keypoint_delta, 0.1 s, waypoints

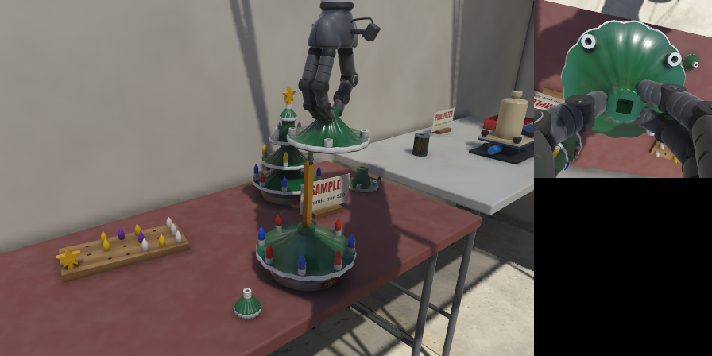R 124 166 792, -1 100 0, -70 -1 -72, 27, tips 0 -26 176, 15 23 178, -15 24 178. Base. Camera 1268, 0 37 93, 100 0 0

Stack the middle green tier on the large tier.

R489497493489499491510499511t500522492i500482493m500482494 B500500500
